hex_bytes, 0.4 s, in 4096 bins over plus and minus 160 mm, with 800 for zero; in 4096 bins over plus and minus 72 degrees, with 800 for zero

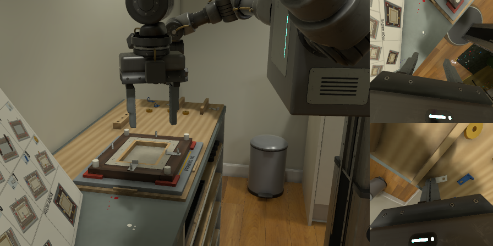R -40 447 1625, 0 100 0, -74 0 -67, 1. L -57 236 722, 0 100 0, 97 0 23, 64. Base. Camera 472, 0 32 95, 100 -1 0

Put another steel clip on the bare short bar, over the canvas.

96D99B6767FD800605FFF8008008008008008006B6800800800
